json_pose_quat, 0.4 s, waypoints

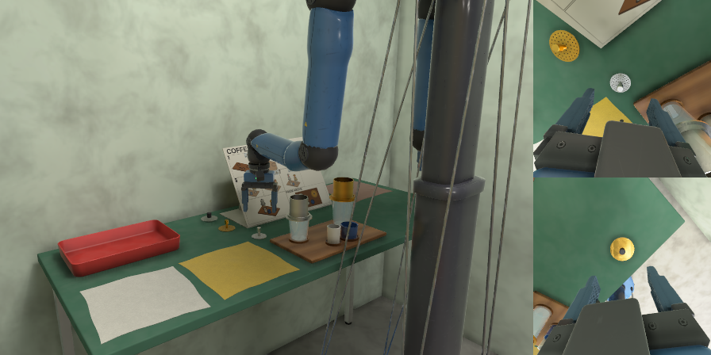R 215 -481 178, 0 0 -100, -65 -76 0, 76. L 431 164 100, 0 0 -100, -72 -70 0, 85. Base. Camera -635 949 552, 77 -59 -26, -61 -79 -1
{"right": {"position": [0.215, -0.481, 0.178], "rotation": [0.002, 0.939, -0.344, 0.000], "gripper": 0.076}, "left": {"position": [0.431, 0.164, 0.100], "rotation": [0.000, -0.922, 0.388, 0.001], "gripper": 0.085}, "base": [0.000, 0.000, 0.000]}

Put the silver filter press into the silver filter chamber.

{"left": {"position": [0.430, 0.170, 0.079], "rotation": [0.003, -0.921, 0.389, 0.000]}}
